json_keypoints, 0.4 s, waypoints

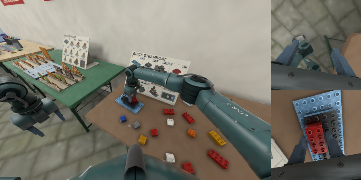R 554 20 813, 0 1 -100, -81 59 0, 41. L 318 366 882, 0 0 -100, 85 -52 0, 73. Base. Head 0 40. Camera 114 0 1257, 77 0 -64, 0 -100 0
{"right": {"points": [553.0, 18.8, 932.8, 578.1, 1.9, 812.8, 529.0, 37.7, 812.9]}, "left": {"points": [317.8, 366.1, 1001.9, 357.2, 342.0, 881.9, 278.1, 390.0, 881.9]}, "base": [0.0, 0.0, 0.000], "head": [0.000, 0.699]}

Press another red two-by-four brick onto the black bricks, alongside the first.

{"right": {"points": [538.4, -18.1, 979.0, 578.0, -49.3, 859.0, 500.3, 14.9, 859.0]}, "left": {"points": [317.8, 366.1, 1001.5, 357.2, 342.0, 881.5, 278.1, 390.0, 881.5]}, "base": [-0.1, 0.0, 0.000]}
